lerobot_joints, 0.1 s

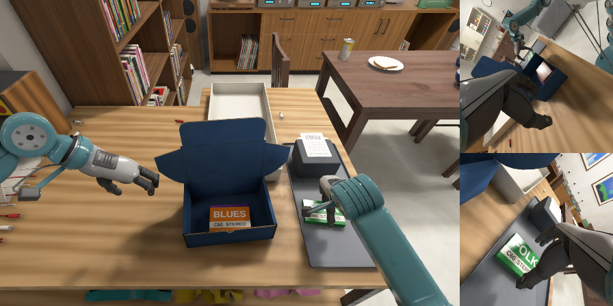R joints 14 21 -18 113 -4 -86 25, 468 -267 50, -3 -20 -98, 99 -13 -1, 88, tips 15 -6 124, 21 96 125, 4 98 125. L joints 43 55 -38 110 87 -72 -52, 441 222 161, 17 1 -98, -6 100 0, 60, tips 16 -10 125, 21 -84 125, 4 -84 125. Torso joints 341. Base. Head 0 46. Camera 138 0 598, 70 0 -72, 0 -100 0
{"right_j1.pos": 14.1, "right_j2.pos": 20.5, "right_j3.pos": -18.5, "right_j4.pos": 113.0, "right_j5.pos": -4.1, "right_j6.pos": -86.0, "right_j7.pos": 24.9, "right_grip.pos": 92, "right_thumb_x.pos": 15.5, "right_thumb_y.pos": -6.1, "right_thumb_z.pos": 124.2, "right_index_x.pos": 20.7, "right_index_y.pos": 96.5, "right_index_z.pos": 125.4, "right_middle_x.pos": 4.0, "right_middle_y.pos": 97.7, "right_middle_z.pos": 125.4, "left_j1.pos": 42.7, "left_j2.pos": 55.0, "left_j3.pos": -37.8, "left_j4.pos": 110.4, "left_j5.pos": 87.2, "left_j6.pos": -71.5, "left_j7.pos": -52.0, "left_grip.pos": 62, "left_thumb_x.pos": 15.6, "left_thumb_y.pos": -9.6, "left_thumb_z.pos": 124.5, "left_index_x.pos": 20.9, "left_index_y.pos": -84.4, "left_index_z.pos": 125.5, "left_middle_x.pos": 4.0, "left_middle_y.pos": -84.1, "left_middle_z.pos": 125.0, "t1.pos": 340.7, "forward.pos": 0.0, "left.pos": 0.0, "turn_left.pos": 0.0, "pan.pos": 0.0, "tilt.pos": 45.8}

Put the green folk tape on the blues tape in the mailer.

{"right_j1.pos": 13.3, "right_j2.pos": 20.3, "right_j3.pos": -19.3, "right_j4.pos": 111.0, "right_j5.pos": -5.1, "right_j6.pos": -83.3, "right_j7.pos": 25.3, "right_grip.pos": 88, "right_thumb_x.pos": 15.5, "right_thumb_y.pos": -3.1, "right_thumb_z.pos": 124.2, "right_index_x.pos": 20.8, "right_index_y.pos": 96.1, "right_index_z.pos": 125.2, "right_middle_x.pos": 4.0, "right_middle_y.pos": 95.4, "right_middle_z.pos": 125.5, "left_j1.pos": 42.7, "left_j2.pos": 55.0, "left_j3.pos": -37.8, "left_j4.pos": 110.4, "left_j5.pos": 87.2, "left_j6.pos": -71.6, "left_j7.pos": -52.0, "left_grip.pos": 62, "left_thumb_x.pos": 15.7, "left_thumb_y.pos": -9.4, "left_thumb_z.pos": 124.5, "left_index_x.pos": 20.9, "left_index_y.pos": -84.6, "left_index_z.pos": 125.5, "left_middle_x.pos": 4.0, "left_middle_y.pos": -84.8, "left_middle_z.pos": 124.9, "t1.pos": 340.7, "forward.pos": 0.0, "left.pos": 0.0, "turn_left.pos": 0.0, "pan.pos": 0.1, "tilt.pos": 45.9}
